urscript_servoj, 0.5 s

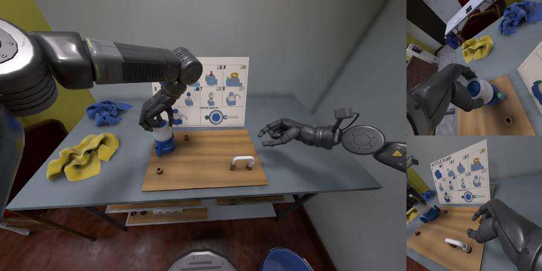R joints 107 84 -106 119 -63 24 -147, 467 -226 115, 0 82 -57, 100 1 0, 13, tips 15 27 124, 15 67 126, 7 44 74, -10 40 66, -21 39 60. L joints 125 7 -122 72 109 -108 155, 536 126 127, 1 0 -100, 22 -98 0, 50, tips 15 -13 124, 24 -78 125, 6 -79 125, -10 -42 56, -22 -42 51. Torso joints 197. Base. Head -3 37. Camera 151 -6 462, 70 -4 -71, -5 -100 1
servoj([1.8678, 1.4702, -1.8506, 2.0720, -1.0951, 0.4177, -2.5618]) # right
rq_move(221) # right
set_thumb([0.015, 0.027, 0.124]) # right
set_index([0.015, 0.067, 0.126]) # right
set_middle([0.007, 0.044, 0.074]) # right
set_ring([-0.010, 0.040, 0.066]) # right
set_little([-0.021, 0.039, 0.060]) # right
servoj([2.1885, 0.1263, -2.1209, 1.2587, 1.9089, -1.8902, 2.6989]) # left
rq_move(123) # left
set_thumb([0.015, -0.013, 0.124]) # left
set_index([0.024, -0.078, 0.125]) # left
set_middle([0.006, -0.079, 0.125]) # left
set_ring([-0.010, -0.042, 0.056]) # left
set_little([-0.022, -0.042, 0.051]) # left
set_torso([0.197])
set_base([0.000, 0.000, 0.0000])
set_head([-0.0468, 0.6518])

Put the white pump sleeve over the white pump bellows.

rq_move(222) # right
set_index([0.015, 0.067, 0.125]) # right
set_little([-0.021, 0.040, 0.059]) # right
servoj([2.1701, 0.1253, -2.1241, 1.2656, 1.9006, -1.8767, 2.7122]) # left
rq_move(162) # left
set_thumb([0.017, -0.046, 0.116]) # left
set_index([0.023, -0.061, 0.122]) # left
set_middle([0.006, -0.062, 0.120]) # left
set_ring([-0.011, -0.042, 0.057]) # left
set_little([-0.021, -0.041, 0.051]) # left
set_base([0.000, 0.000, -0.0001])
set_head([-0.0492, 0.6514])
